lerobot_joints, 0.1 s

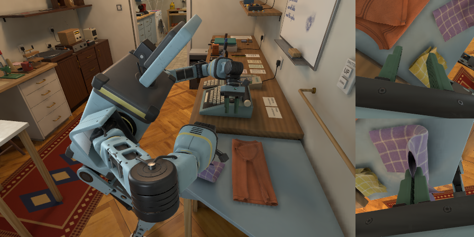R joints 146 47 -112 132 100 -59 97, 390 -125 847, 0 30 -95, -28 -91 -29, 2. L joints 115 52 -65 110 106 -82 -3, 498 165 930, 3 -50 -86, -88 -43 22, 40. Torso joints 299. Base. Camera 424 -732 1459, -18 82 -55, 98 19 -4
{"right_j1.pos": 146.2, "right_j2.pos": 47.3, "right_j3.pos": -112.4, "right_j4.pos": 132.3, "right_j5.pos": 100.3, "right_j6.pos": -58.7, "right_j7.pos": 96.7, "right_grip.pos": 2, "left_j1.pos": 115.0, "left_j2.pos": 51.9, "left_j3.pos": -65.0, "left_j4.pos": 109.7, "left_j5.pos": 105.7, "left_j6.pos": -82.2, "left_j7.pos": -2.7, "left_grip.pos": 37, "t1.pos": 299.1, "forward.pos": 0.0, "left.pos": 0.0, "turn_left.pos": 0.0}

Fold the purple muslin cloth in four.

{"right_j1.pos": 147.0, "right_j2.pos": 40.7, "right_j3.pos": -112.2, "right_j4.pos": 128.4, "right_j5.pos": 103.4, "right_j6.pos": -62.6, "right_j7.pos": 98.6, "right_grip.pos": 0, "left_j1.pos": 114.9, "left_j2.pos": 51.9, "left_j3.pos": -65.0, "left_j4.pos": 109.7, "left_j5.pos": 105.6, "left_j6.pos": -82.1, "left_j7.pos": -2.8, "left_grip.pos": 37, "t1.pos": 299.3, "forward.pos": 0.0, "left.pos": 0.1, "turn_left.pos": 0.0}
